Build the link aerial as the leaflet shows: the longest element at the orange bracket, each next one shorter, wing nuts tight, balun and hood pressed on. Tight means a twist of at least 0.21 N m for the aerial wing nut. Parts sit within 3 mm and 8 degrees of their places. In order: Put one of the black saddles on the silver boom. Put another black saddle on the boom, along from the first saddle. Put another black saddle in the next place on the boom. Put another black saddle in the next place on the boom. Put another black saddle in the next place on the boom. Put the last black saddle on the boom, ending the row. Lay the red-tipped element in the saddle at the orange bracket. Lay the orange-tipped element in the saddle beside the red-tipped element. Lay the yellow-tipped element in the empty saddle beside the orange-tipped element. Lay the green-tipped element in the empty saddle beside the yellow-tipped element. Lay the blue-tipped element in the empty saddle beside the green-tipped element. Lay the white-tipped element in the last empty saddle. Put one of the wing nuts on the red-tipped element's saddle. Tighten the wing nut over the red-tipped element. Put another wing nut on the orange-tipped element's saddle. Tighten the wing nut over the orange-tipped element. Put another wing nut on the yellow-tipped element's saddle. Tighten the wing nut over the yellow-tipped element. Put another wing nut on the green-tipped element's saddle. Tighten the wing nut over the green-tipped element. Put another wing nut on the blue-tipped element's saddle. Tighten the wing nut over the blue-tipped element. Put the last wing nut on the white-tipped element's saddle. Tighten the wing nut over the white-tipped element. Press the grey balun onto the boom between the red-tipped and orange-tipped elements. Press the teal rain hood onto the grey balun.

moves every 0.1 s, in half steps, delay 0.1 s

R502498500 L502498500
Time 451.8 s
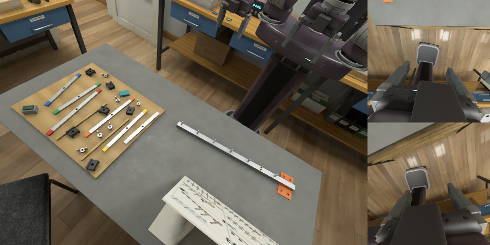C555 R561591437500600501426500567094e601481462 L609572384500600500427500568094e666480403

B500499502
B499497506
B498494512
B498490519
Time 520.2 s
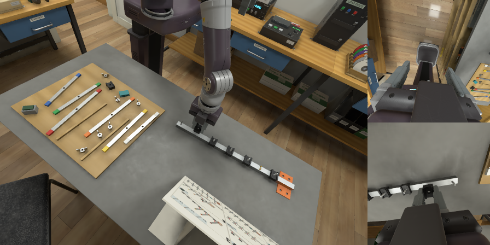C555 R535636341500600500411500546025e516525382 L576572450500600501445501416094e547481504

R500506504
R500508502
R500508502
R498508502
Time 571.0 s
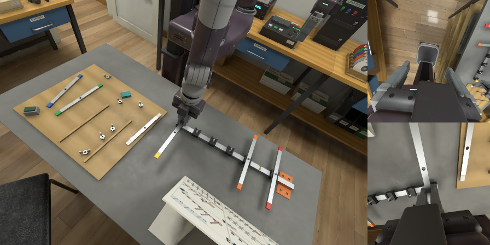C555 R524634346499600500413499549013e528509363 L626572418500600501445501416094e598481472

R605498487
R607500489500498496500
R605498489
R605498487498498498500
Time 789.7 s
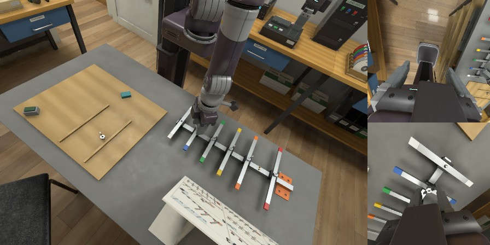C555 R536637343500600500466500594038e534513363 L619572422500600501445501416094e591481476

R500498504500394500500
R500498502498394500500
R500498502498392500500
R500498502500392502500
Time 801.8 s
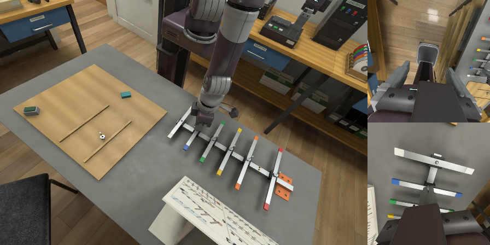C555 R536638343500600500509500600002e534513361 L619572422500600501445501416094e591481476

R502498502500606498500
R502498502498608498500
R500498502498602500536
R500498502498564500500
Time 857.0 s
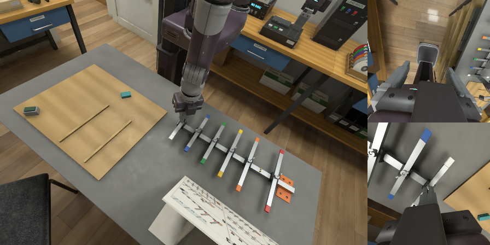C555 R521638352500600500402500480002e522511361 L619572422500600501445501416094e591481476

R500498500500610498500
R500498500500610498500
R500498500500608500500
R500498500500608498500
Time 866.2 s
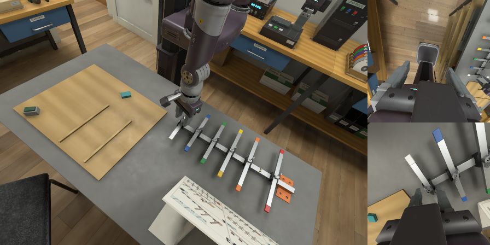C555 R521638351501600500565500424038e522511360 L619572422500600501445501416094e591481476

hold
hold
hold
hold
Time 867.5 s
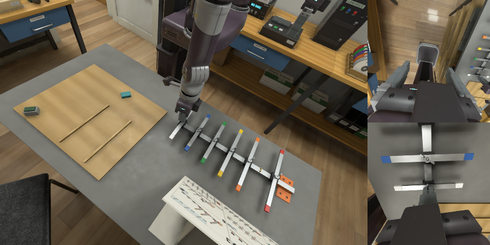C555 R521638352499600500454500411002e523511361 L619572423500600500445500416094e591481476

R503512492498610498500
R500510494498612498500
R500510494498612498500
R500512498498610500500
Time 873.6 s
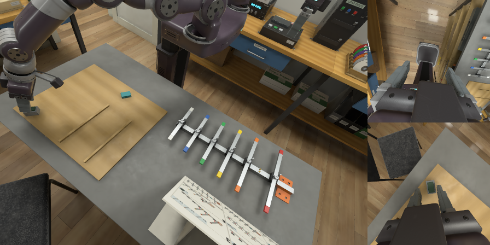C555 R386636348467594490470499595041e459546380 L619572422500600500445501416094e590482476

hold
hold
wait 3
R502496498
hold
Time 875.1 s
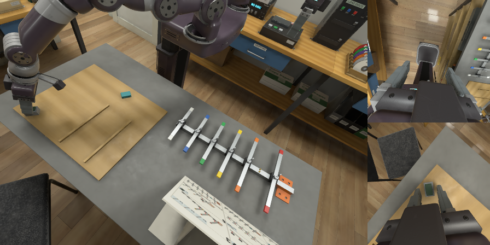C555 R385641349466593489468500595041e458549381 L619572422500600500445501416094e590482476

R498508500
hold
hold
hold
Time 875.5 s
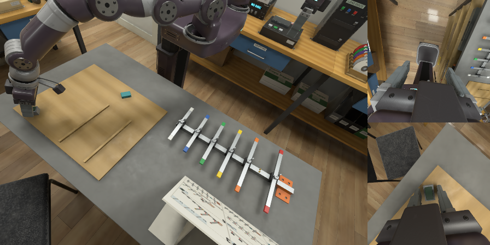C555 R383644349466593489469500595041e457554381 L619572422500600500445501416094e590482476

R502496500500500500460
R502498500500500500460
R502498500500500500475
hold
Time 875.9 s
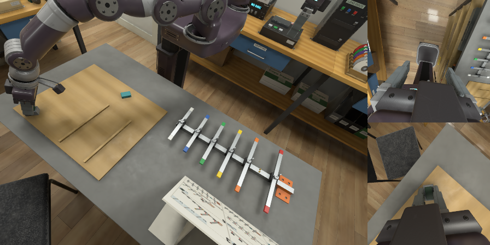C555 R383644349466593489469500595025e457554381 L619572422500600500445501416094e590482476

R504494502
R504478502
R506458499
R519440490500498500500
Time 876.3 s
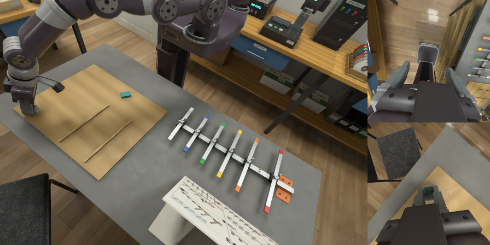C555 R383641349465593489469500595025e457552381 L619572422500600501445501416094e590482476

R538430479500496500500
R565448461500494500500
R587472447500494498500
R595488442500492498500
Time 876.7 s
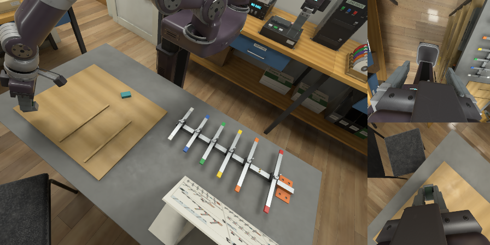C555 R393630342465593487465500594025e462537379 L619572422500600500445501416094e590482476

R595496442500490498500
R597500444500488498500
R599498446500488500500
R602498452500488500500
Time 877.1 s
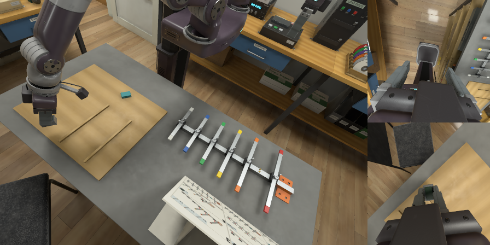C555 R414629330467593485458500591025e471527371 L619572422500600501445501416094e590482476

R604500458500488498500
R605500463500490498500
R607500469500490500500
R610500475500488500500
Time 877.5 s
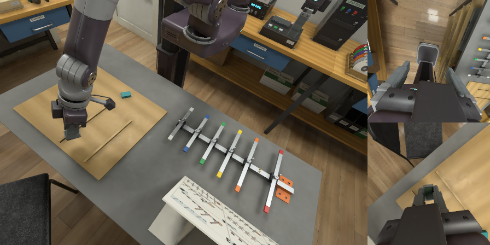C555 R436629320468593482451500587025e481521364 L619572422500600501445501416094e590482476

R612500481500488498500
R611500487500488498500
R611502491500488500500
R613502495500490500500e565492491 Le500498498
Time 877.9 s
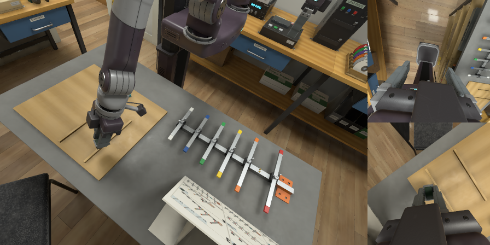C555 R459629316470593479443500582025e494515359 L619572422500600501445501416094e590482476

R615502497500490500500
R614502499500488498500
R612500499500488498500
R612502499500488498500
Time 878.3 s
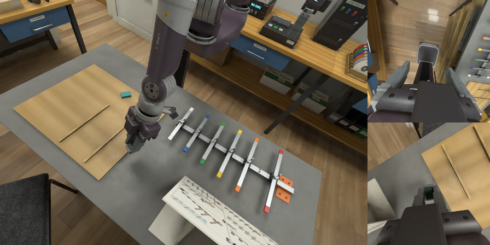C555 R484629314471593477436500577025e509513358 L619572422500600501445501416094e591481476

R611502497500488498500
R613500497500488498500
R613500497500488498500
R613500497500488498500
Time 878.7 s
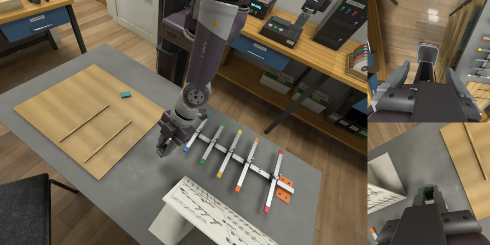C555 R508629313474593475430499571025e524512358 L619572422500600501445501416094e591481476

R613500497500488498500
R613500497500488498500
R613500497500488498500
R613498497500490498500
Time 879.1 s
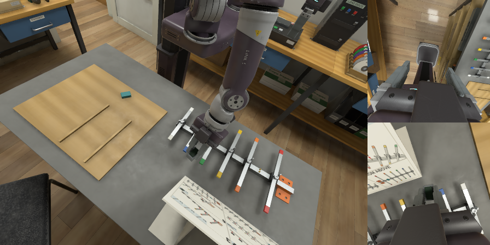C555 R532630312476593473424499565025e539513358 L619572422500600501445501416094e591481476

R612498499500488498500e570504498 Le500500498
R612498499500488500500
R611500497500488500500
R611500497500488498500
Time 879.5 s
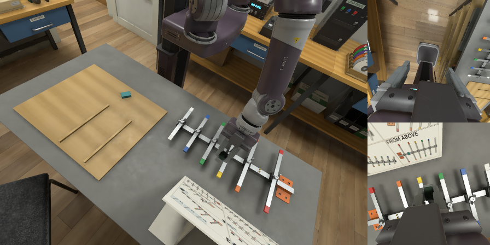C555 R556630311478593471419499559025e554514358 L619572422500600501445501416094e591481476

R612498499498488498500
R612498499498490498500
R610500499500490498500
R598506500
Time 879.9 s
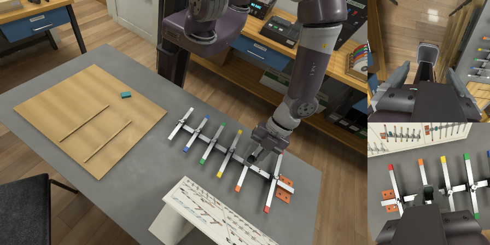C555 R580630310480593469415499552025e567518361 L619572422500600501445501416094e590481476

R582514499500496498500
R550526500
R518532501
R502522502
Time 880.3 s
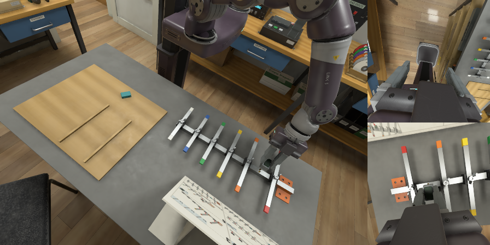C555 R595635310481593469413499550025e576526362 L619572422500600501445501416094e590481476

R498508500
hold
hold
hold
hold
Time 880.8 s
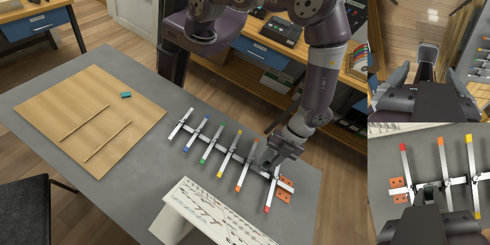C555 R595637310482593469413500550025e577528361 L619572422500600501445501416094e590481476

hold
R496498504
R496498506
hold
hold
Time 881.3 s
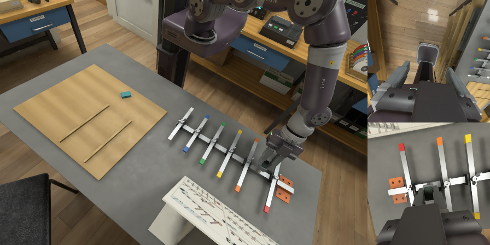C555 R594637310482593469413500550025e577528361 L619572422500600501445501416094e590481476

hold
R498498500
R496498496
R497500494
R495500492
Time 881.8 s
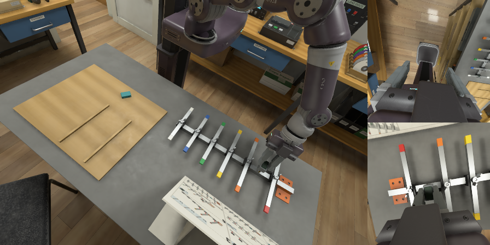C555 R594637309482593469413500550025e577528361 L619572422500600501445501416094e590481476

R495500492
R495500492
R497500494
R498502498
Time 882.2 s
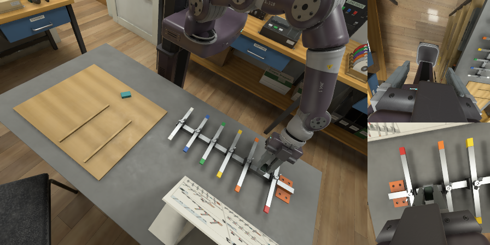C555 R593638307482593469413500550025e576530360 L619572422500600501445501416094e590481476

R498504500
R498504502
R500506504
R500508504
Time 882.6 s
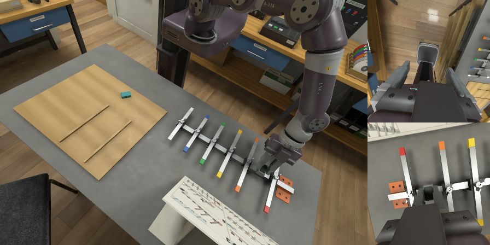C555 R593639306482593469413500550025e576531359 L619572422500600501445501416094e590481476

R498510502
R498506502
R498508502
R498512502
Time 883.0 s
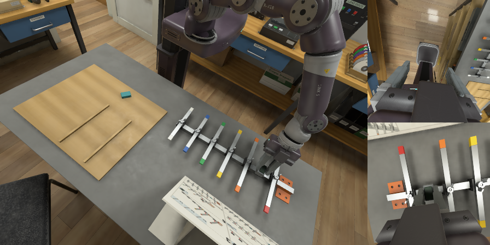C555 R593640306482593468413500550025e576532359 L619572422500600500445501416094e590481476

R498516502
R498518502
R498522502
R498526502
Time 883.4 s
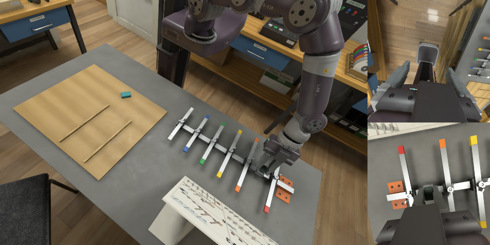C555 R593641306482593468413500550025e577533359 L619572422500600500445500416094e591481476

R500500500500500500500
R498500500
hold
hold
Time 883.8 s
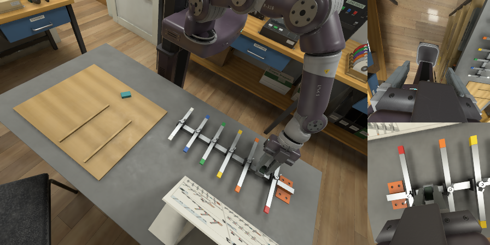C555 R593641306482593468413500550025e576532359 L620573422500600501445501416094e591481476

hold
hold
R498498502502500500500
R498496504
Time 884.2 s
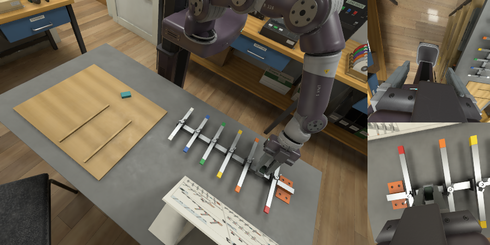C555 R593641306482593468413500550025e576532359 L619572422500600501445501416094e590481476

R498494504
hold
hold
R498496504
R498496502500500500511
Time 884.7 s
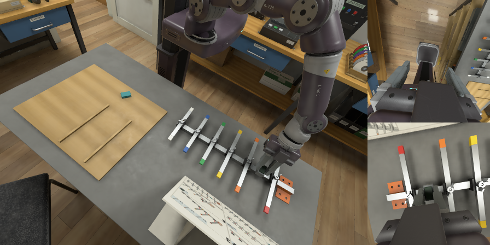C555 R593641306482593469413500550025e576532359 L619572422500600501445501416094e590481476

hold
hold
hold
R500496504
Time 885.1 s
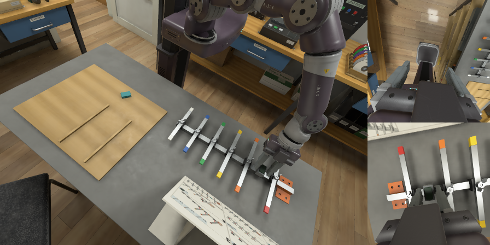C555 R593640306482593469413500550036e576532359 L619572422500600501445501416094e590481476

R500480504
R494464503500500500506
R467460509
R437464515502504500500
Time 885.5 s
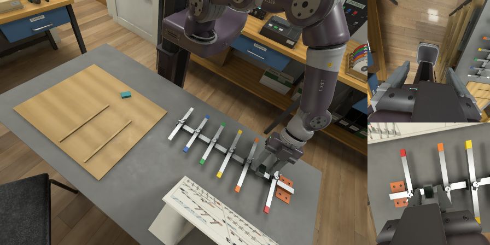C555 R592636306482593469413500550042e575529360 L619572422500600501445501416094e590481476

R412478519504508498500
R400490522504510498500
R396496523504510498500
R394498523506512497500
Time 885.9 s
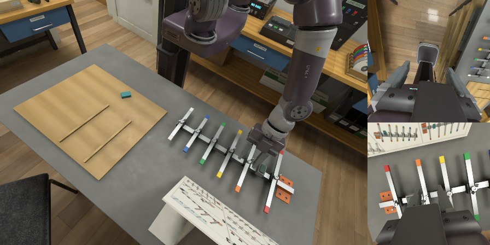C555 R572632311482594472416500554042e565519359 L619572422500600501445501416094e590481476

R394500523506514497500
R394500523506514499500
R394498523506512499500
R396498523504512496500
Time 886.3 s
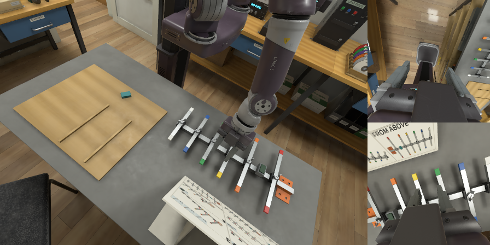C555 R550632315483596478422500562042e552514358 L619572422500600501445501416094e591481476

R394500525504514496500
R394498525506514497500
R396498523506512497500
R396498523504512496500
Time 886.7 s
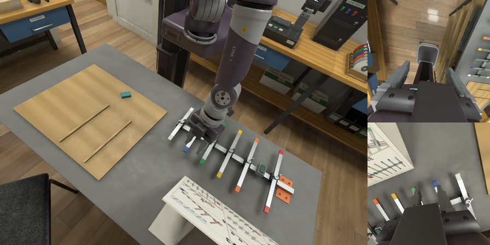C555 R527632321485598484428501569042e536511357 L619572422500600501445501416094e591481476

R394500523504514496500
R394498523506514497500
R395498529506512497500
R399498534504512496500
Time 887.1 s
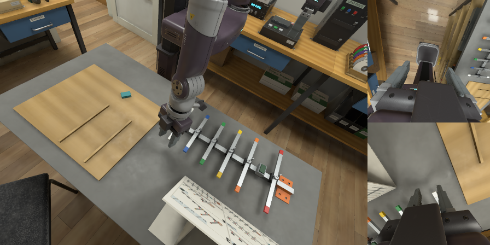C555 R504632326488599489435501576042e519510356 L619572422500600501445500416094e591481476

R402498540504512496500
R406498548504512496500
R411496557504512496500
R416496567504514496500
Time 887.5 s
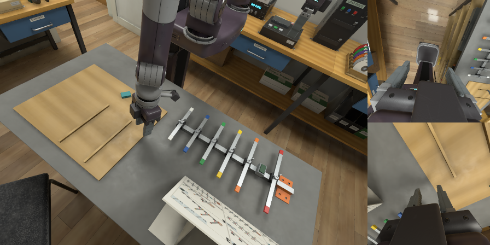C555 R484632335491599492442501581042e502509359 L619572422500600501445501416094e591481476

R427498578506514495500
R439498587504512494500
R450498594504512494500
R462498599504512494500
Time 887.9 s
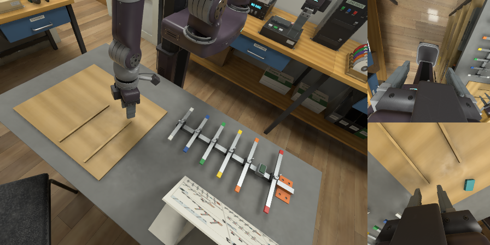C555 R469632353495600496450501587042e488508369 L619572422500600501445501416094e591481476

R467500604504512494500
R469502602504512496500
R474510592504510496500
R479520579
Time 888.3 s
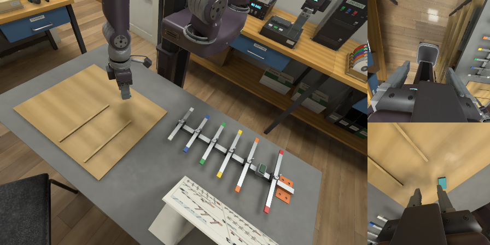C555 R463632372498600498457501590042e478507382 L619572422500600501445501416094e591481476

R486528551502504498500
R492530525
R499522510
R502510504
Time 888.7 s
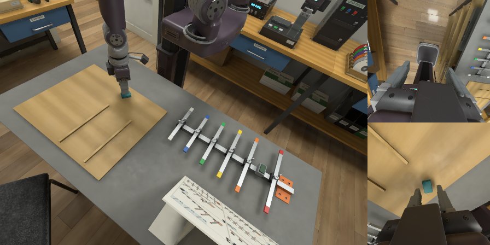C555 R460638383500600500460500592042e471512388 L619572422500600500445501416094e591481476

hold
R502498502
hold
hold
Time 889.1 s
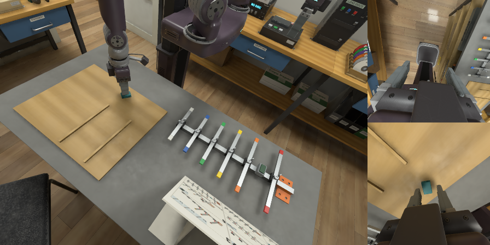C555 R460639384500600500460500592042e470513388 L619572422500600500445501416094e591481476

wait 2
R504498500
R504500500
hold
R502498500
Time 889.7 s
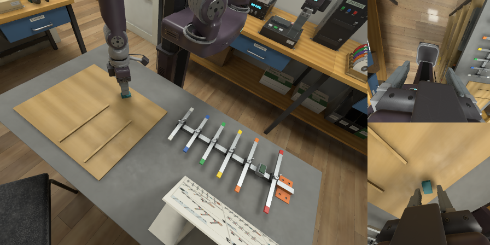C555 R460640384500600500460500592042e470513388 L619572422500600501445501416094e591481476

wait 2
R504504498500498500500
R506510495500496500500
R504514494
R502520498e498520496 Le500498500
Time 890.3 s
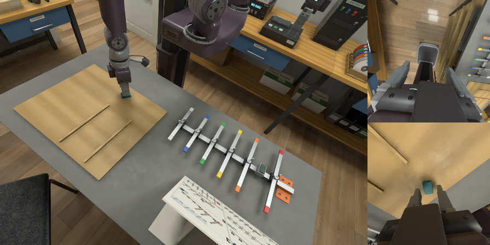C555 R460641383500600500459500591042e470514387 L619572422500600500445501416094e591481476

R502524500e502526500 Le500498500
R502522500e504526502 Le500498500
R502514502e504516502
R502506502
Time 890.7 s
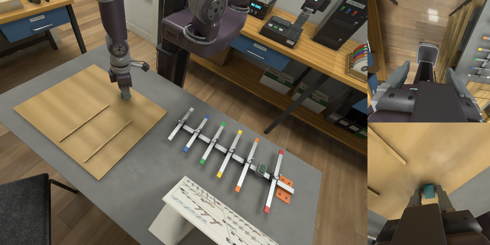C555 R461646382500600500459500591042e469519386 L619572422500600500445501416094e591481476

hold
R502498500
R502498500500500500460
R502498500500500500460
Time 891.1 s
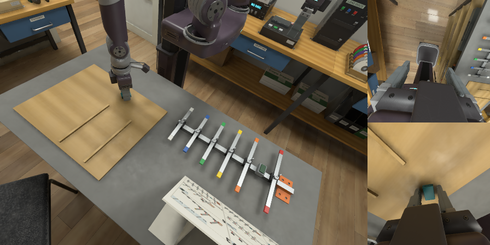C555 R461647383500600500459500591042e469520387 L619572422500600500445501416094e590482476

R502498502500500500473
hold
R502496500
R502480500e502482502
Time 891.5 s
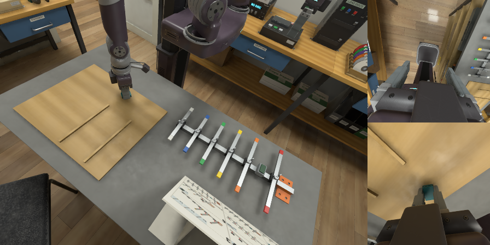C555 R461647383500600500459500591025e469520387 L619572422500600501445501416094e590482476

R504458500e504462500 Le502492494
R521440492498498500500e519444494 Le502498496
R546436480500496500500e541440485 Le500504500
R571452464500492500500e559454469
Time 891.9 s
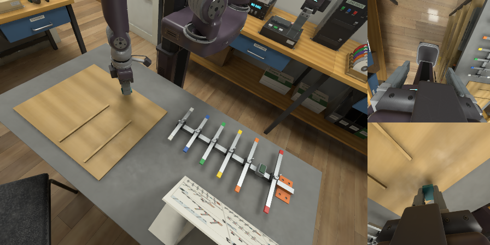C555 R464637381500600500458500591025e472512386 L619572422500600501445501416094e591481475

R588476451500488498500e572478458 Le498502502
R597490444500488498500e582492457 Le502500500
R597494442500486498500e588496459 Le500498500
R597494444500486498500e589498465 Le502500500
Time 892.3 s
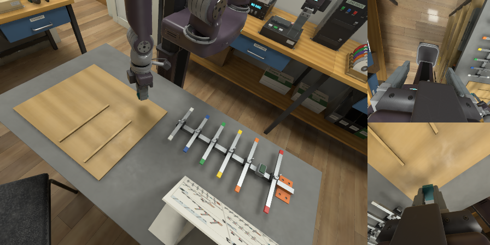C555 R480633372499600500452499588025e487506377 L619572422500600500445501416094e591481476

R597494444500486498500
R595492444500486498500
R597492442500486498500
R599492440500486498500
